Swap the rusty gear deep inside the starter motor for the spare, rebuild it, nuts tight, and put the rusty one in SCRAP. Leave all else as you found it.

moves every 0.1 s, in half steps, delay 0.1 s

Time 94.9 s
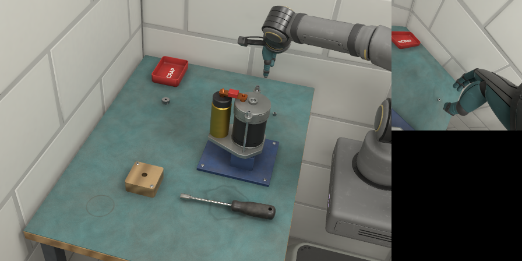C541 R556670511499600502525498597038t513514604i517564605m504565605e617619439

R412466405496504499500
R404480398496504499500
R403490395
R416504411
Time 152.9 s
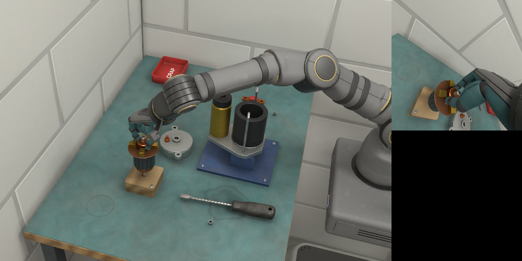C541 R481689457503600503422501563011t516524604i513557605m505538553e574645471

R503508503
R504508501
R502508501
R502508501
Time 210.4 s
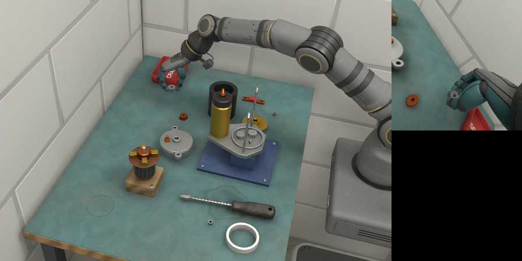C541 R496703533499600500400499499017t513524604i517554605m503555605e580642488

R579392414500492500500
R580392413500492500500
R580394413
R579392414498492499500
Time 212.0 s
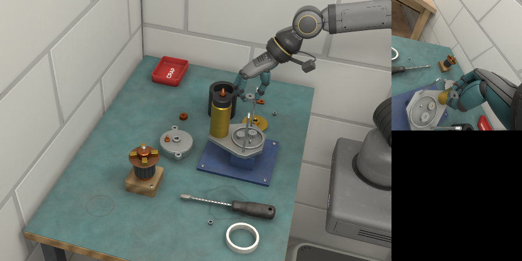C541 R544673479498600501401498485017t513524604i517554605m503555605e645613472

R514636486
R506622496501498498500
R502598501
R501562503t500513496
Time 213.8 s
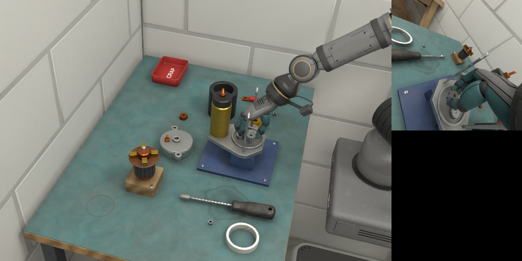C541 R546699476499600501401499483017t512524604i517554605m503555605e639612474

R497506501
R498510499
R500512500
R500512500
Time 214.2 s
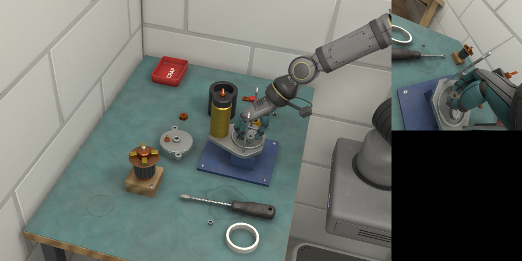C541 R546700476498600501401498483017t512524604i517554605m503555605e638612474

R499514502
R499514502
R499514502
R499512502
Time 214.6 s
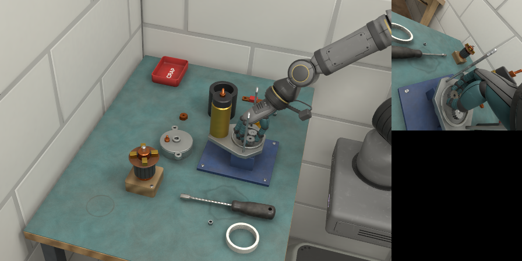C541 R546702476498600501401499483017t512524604i517554605m503554605e637612474

hold
R497506501
hold
hold
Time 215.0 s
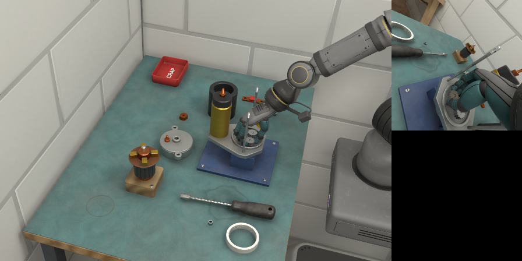C541 R546703476498600501401498483017t512524604i517554605m503554605e636612474

R499500502
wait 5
Rt500509498i500495499m500496499
Rt500502500i500499500m500499500
Rt500499500i500501500m500501500
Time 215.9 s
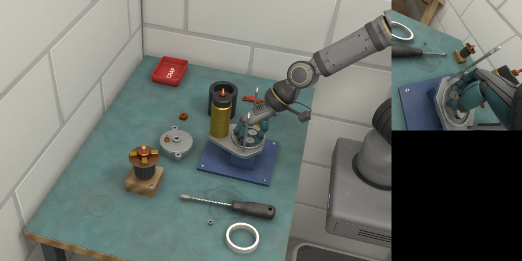C541 R546703476498600501401498483019t512523605i518555605m503555606e636612474

Rt500499500i500501500m500502500
Rt500498500i500502500m500502500
Rt500498500i500502500m500503500
Rt500493500i500507500m500507500
Rt500485500i500512500m500512500
Rt501478499i500517500m500516500
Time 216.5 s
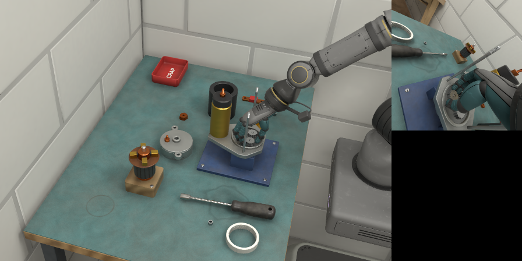C541 R546703476498600501401499483025t512521604i518558605m503559606e636612474

Rt501472498i500524500m500518500
Rt502464495i501532497m501518499
Rt504458491i501537495m501522499
Rt507456488i501539491m501524498
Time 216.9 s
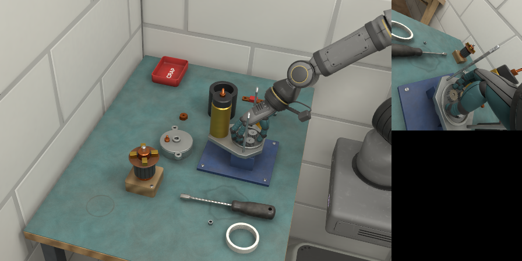C541 R546703477498600502401498483040t509514605i517563606m503571605e636612474

R498502493501500498500t507453485i502539490m500527497
Rt507451482i503540486m500529496
Rt507450480i504540484m500529495
Rt507447478i506541483m500531494
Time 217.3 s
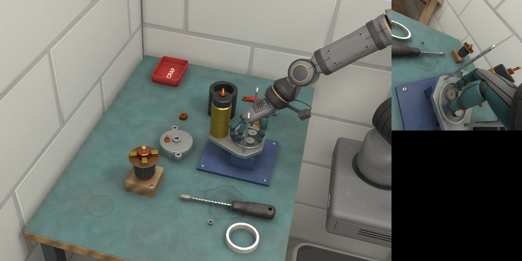C541 R546702478497600502401497484047t512513607i514569608m504576606e637612474

Rt507446476i508542481m500533493
Rt508445476i509544480m500535492
Rt508445476i510545478m500537491
Rt509445476i509546477m499539490
Ri509546477m499540489
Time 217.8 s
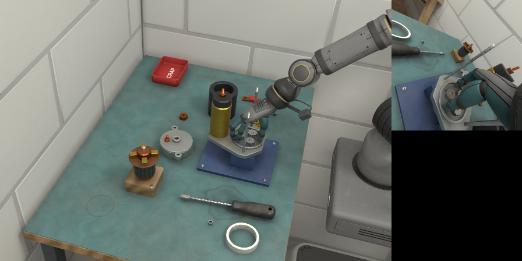C541 R546702478497600502401497485048t513514607i515571608m505578605e637612474

Rt509444476i510546477m498540488
Rt510444476m498541486
Ri511545477m498542485
Rt509444476i512545477m497543485
Rt509444476i512545477
Ri513544477
Rt509444476i513544477
Ri514544477
Rt510444476i514544477m497542485
Ri514544477m496542485
hold
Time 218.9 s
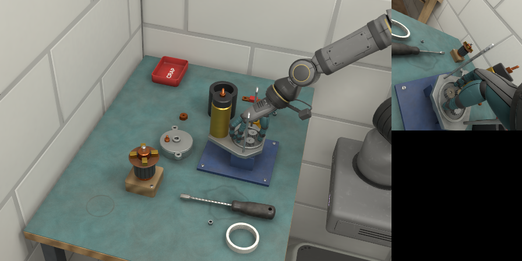C541 R546702479497600503401497485049t514515607i516572608m505580605e637612474

Ri515544477m495541485
Rt509444475i515544477
Ri515544477
Ri515544477m494541485
Rt509445475i515544477
Ri515544477
Rt510445475i515544477m493541486
hold
Ri516544477
Rt511444475i516544477m492541485
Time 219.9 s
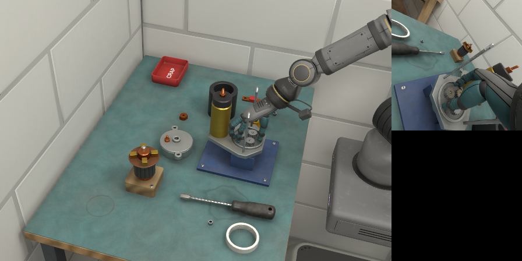C541 R546702479496600503401497485049t515514607i517572608m505580604e637612474

Ri516544477
Ri515547477m502489505
Rm503480510
Rt508449476i514548477m503475511
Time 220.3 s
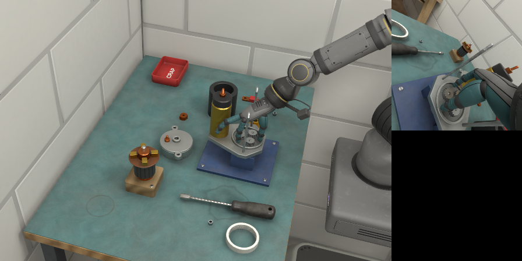C541 R545702479496600503401496485070t516510607i518568608m499618593e637612474

Rt507449476m502479506
R505502481i513548477m502488504
R505478481t506449477i513548477
R505446481t504450477i512548477m501499501
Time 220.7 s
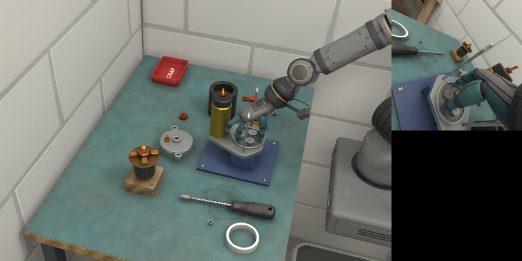C541 R545702479496600502401497485056t516510607i518568608m503589605e637612474

R505404481t502450477i512548477
R502374494t497487493i499507496
R499362504t493513508i491483511
R500362500t494518510i490479513
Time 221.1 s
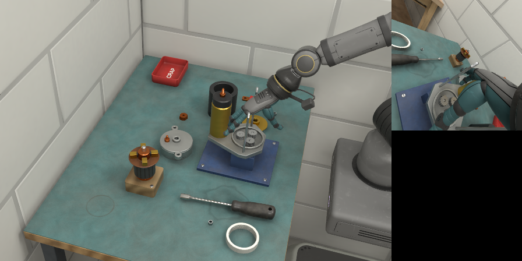C541 R546690476498600502401498483081t519471593i528611591m504588606e643613473

R499376491500504500500t496516508i494485507
R495400473500508500500
R491434443498516499500t499505502i499497501
R487470416498522499500t500502501
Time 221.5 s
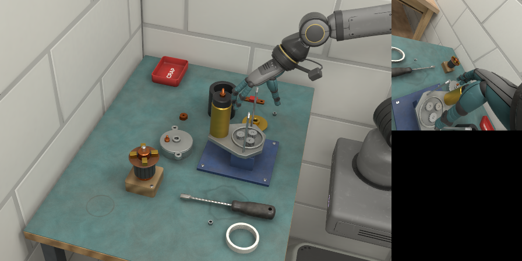C541 R546671475498600502401499485081t513488603i518589604m504588606e649614471

R486508401498524499500
R485540398499526502500
R485568398499526502500
R486586396497526501500
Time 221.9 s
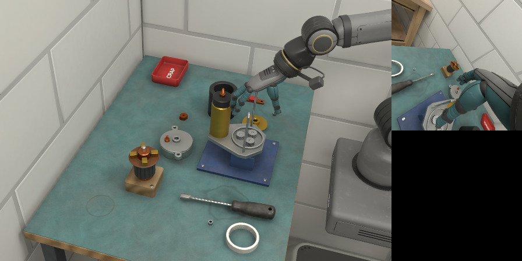C541 R544669461499600502400499497081t513490603i518588604m504588606e648614467

R484596394497526501500
R484600394497526501500
R486604394497528501500
R487604393497528501500
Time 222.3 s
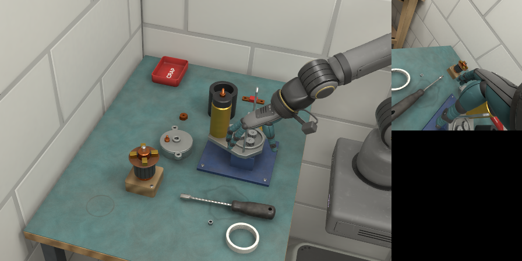C541 R542683445499600503401499511081t513490603i518588604m504588606e641612462

R487602393496526500500
R483598391495526502500
R483594393496526505500e333538506
R485592404496524505500
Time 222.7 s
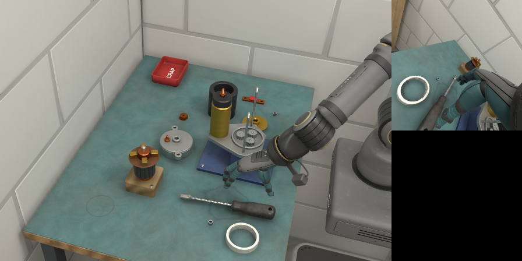C541 R540699429501600502403500525081t513490603i518588604m504588606e621612463

R488584429499518504500
R495568457
R497544480499506502500
hold
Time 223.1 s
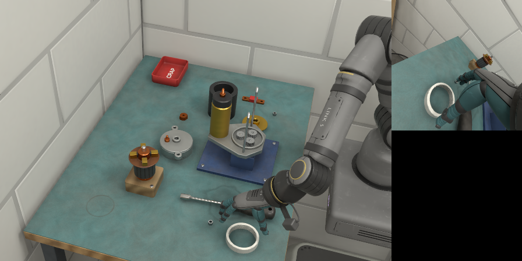C541 R538712416499600501407499536081t513490603i518588604m504588606e600620461

hold
hold
hold
R501514503
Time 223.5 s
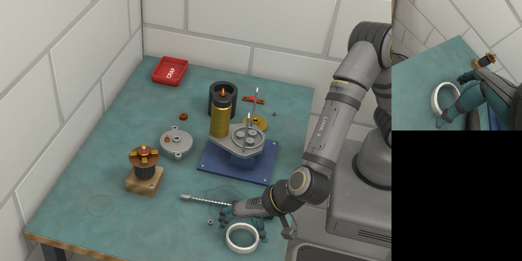C541 R538715415498600501407498537081t513490603i518588604m504588606e598621460

R501526503
R499526502
R499516502
hold
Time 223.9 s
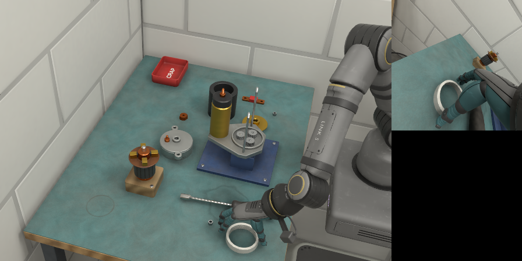C541 R538718415499600501407498537081t513490603i518588604m504588606e596622459

hold
hold
Rt500504501m500498500
Rt500506501i500498501m500496500
hold
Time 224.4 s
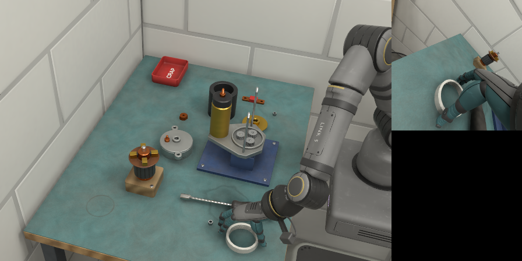C541 R538719415498600501407498537081t513491604i518588604m504587606e596623459

Ri500497501m500496500
Rt500502500i500495500m500496499
Rt500502500i500496500m500496500
R499500502i500496500m500495500
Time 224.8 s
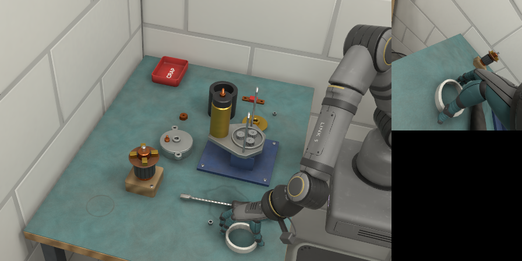C541 R538719415498600501407498537074t513496604i517583606m504582605e596623459

Ri500495500m500495500
Rt500496499m499500500
Ri500495500m500501500
Rt500506501i500499500m500499500
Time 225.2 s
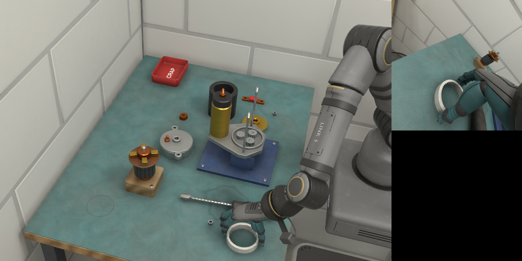C541 R538719415498600501407498537072t513494604i517578605m503580605e596623459

Rt500513502i500496501m500496500
Rt500519502i500493501m500494500
Rt500516501i500489501m500494500
Ri500488501
hold
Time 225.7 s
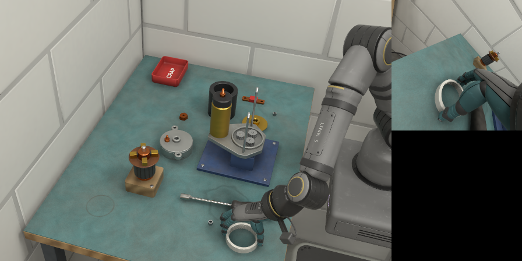C541 R538719415498600501407498537068t513498605i518579606m503579605e596623459

Rm500494500
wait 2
R500470504
R501440509
R503408531500506500500
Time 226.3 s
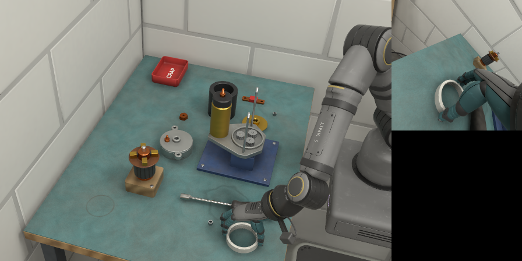C541 R538718415499600501407498537068t513498605i518578606m503579605e596622459

R505390555500512500500
R508382580500518500500
R510380593500520500500
R509380600500522500500
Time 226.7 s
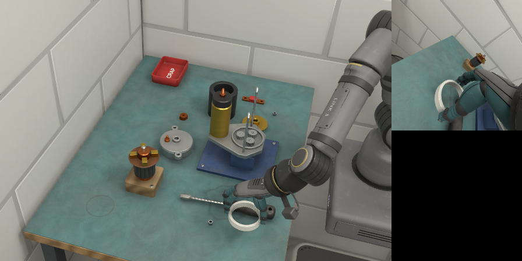C541 R538703421498600501409498541068t513498605i518578606m503578605e609616462

R511380602500522500500
R511380602500524500500
R511380602502524501500
R511382602502524501500t502515501i499490500
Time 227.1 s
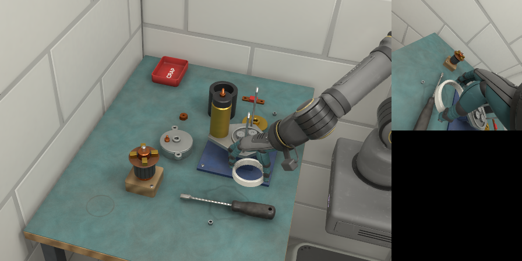C541 R540685437498600501414498552068t513498605i518578606m503578605e629612462

R512386605500524500500
R513402612500524500500
R512420622500526500500
R513436631502528501500
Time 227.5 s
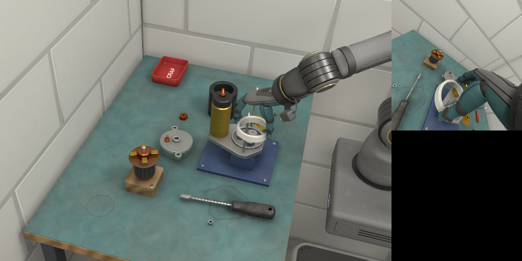C541 R541667453498600501422498562068t514498605i517578606m503578605e640612460

R513448635502530501500
R512468622502528501500
R511494600502524501500
R507538567t499515501m501495500
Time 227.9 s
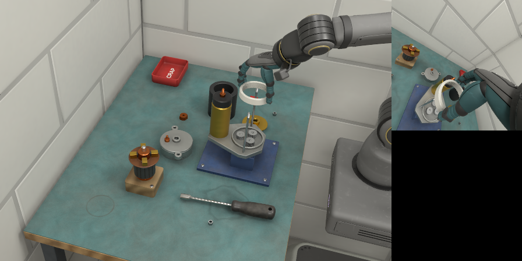C541 R544658473498600502432497573068t514498605i517578606m503578605e643613459

R503580537
R502616518500504500500
R500638506
R501648503
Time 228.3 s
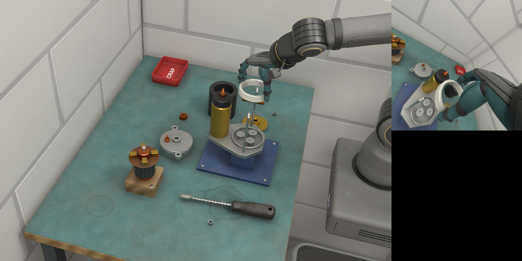C541 R544667481498600503437496578068t513498605i517578606m504578605e642613459

R500646500
R502626501
R502598501
R502562501
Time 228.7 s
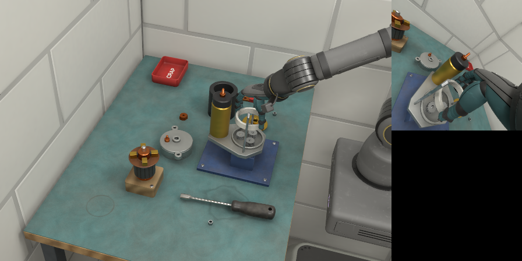C541 R544689481498600503438496578068t513498605i518578606m504578605e636612460

hold
R500512500
hold
hold
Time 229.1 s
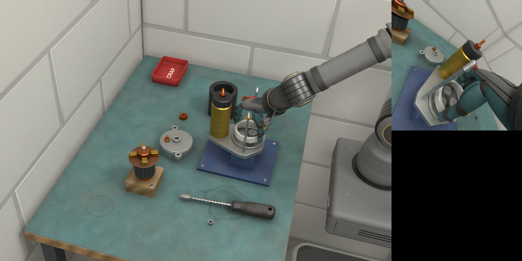C541 R545697481498600502438497578068t513498605i518578606m504578605e632612462

hold
R499500502501500498500
R497502501501500496500
R497504501
R497508501
R499510502
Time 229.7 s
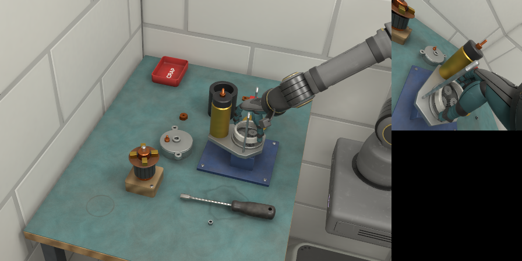C541 R544698481499600503438497578068t513498605i518578606m504578605e631612462

R499512502
R499512502
R499514502
R499514502
